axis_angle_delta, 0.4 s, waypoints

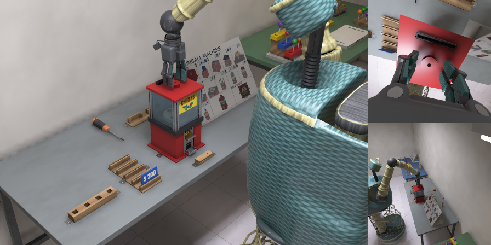R 634 -87 321, -4 -1 -100, -7 -100 1, 60. Base. Camera -442 1126 1191, 54 -64 -55, -76 -65 0

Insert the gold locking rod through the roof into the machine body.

position: 2.4 -2.6 2.5; rotation: -0.02 0.01 1.00 9.6; gripper: 7.0
base: 0.0 0.0 0.0
